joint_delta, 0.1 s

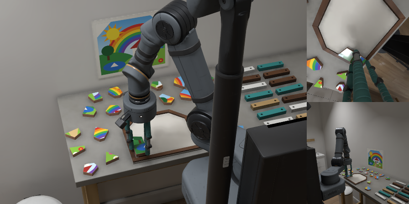R joints -36 -4 17 140 -6 26 44, 373 247 819, 0 0 -100, -20 -98 0, 51. Torso joints 675. Base. Camera -728 488 1947, 74 -19 -64, -27 -96 -2

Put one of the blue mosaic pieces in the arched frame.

R500501504502502493501498 B500500500
